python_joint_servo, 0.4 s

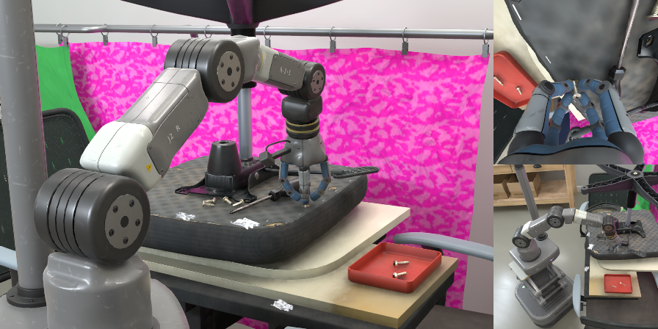R joints -42 50 56 6 61 -30, 416 386 143, 10 21 -97, 34 91 24, 14, tips 0 -14 123, 15 0 123, 0 14 124, -15 0 123. Torso joints 16. Camera 4 -882 533, 22 94 -24, 97 -24 -2
arm.servo_j([-0.733, 0.876, 0.983, 0.107, 1.062, -0.520])
arm.gripper.move(0.014)
arm.move_thumb(0.000, -0.014, 0.123)
arm.move_index(0.015, 0.000, 0.123)
arm.move_middle(0.000, 0.014, 0.124)
arm.move_ring(-0.015, 0.000, 0.123)
torso.move(0.016)

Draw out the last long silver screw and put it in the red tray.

arm.servo_j([-0.733, 0.872, 0.956, 0.105, 1.094, -0.517])
arm.gripper.move(0.000)
arm.move_thumb(0.000, -0.006, 0.123)
arm.move_index(0.006, 0.000, 0.123)
arm.move_middle(0.000, 0.005, 0.124)
arm.move_ring(-0.007, 0.000, 0.123)
